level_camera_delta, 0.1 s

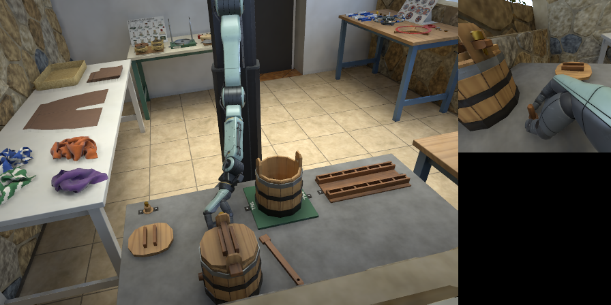R -94 912 813, 26 71 -66, -93 0 -37, 14, tips 19 33 148, 20 80 150, 8 52 90, -13 49 79. Base. Camera 935, -4 56 83, 100 8 0

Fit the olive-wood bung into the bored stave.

R500500500500500500497t500503500i500496500m500500500r500500500 B500500500
